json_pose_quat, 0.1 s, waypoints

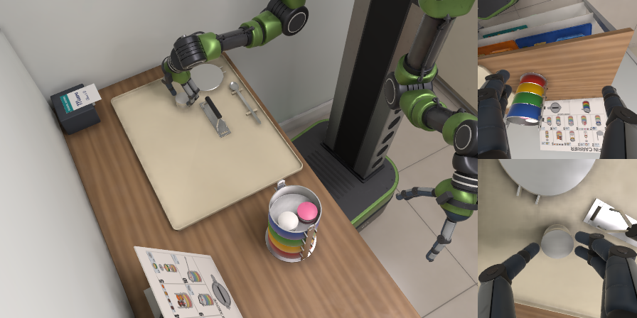R 484 -303 47, 0 1 -100, -34 94 1, 50, tips 0 -34 145, 12 33 147, -12 32 146. L 343 476 203, 38 -19 -91, 45 89 0, 126, tips 0 75 145, 12 -74 147, -12 -74 147. Base. Camera 879 571 1139, -30 -44 -85, -79 62 -4
{"right": {"position": [0.484, -0.303, 0.047], "rotation": [0.000, -0.174, 0.985, 0.006], "gripper": 0.050, "thumb": [0.000, -0.034, 0.145], "index": [0.012, 0.033, 0.147], "middle": [-0.012, 0.032, 0.146]}, "left": {"position": [0.343, 0.476, 0.203], "rotation": [0.210, 0.228, 0.949, -0.050], "gripper": 0.126, "thumb": [0.000, 0.075, 0.145], "index": [0.012, -0.074, 0.147], "middle": [-0.012, -0.074, 0.147]}, "base": [0.000, 0.000, 0.000]}

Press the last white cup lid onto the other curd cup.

{"right": {"position": [0.489, -0.316, 0.059], "gripper": 0.051, "thumb": [0.000, -0.035, 0.145], "index": [0.012, 0.034, 0.147], "middle": [-0.012, 0.034, 0.146]}, "left": {"position": [0.343, 0.477, 0.203]}}
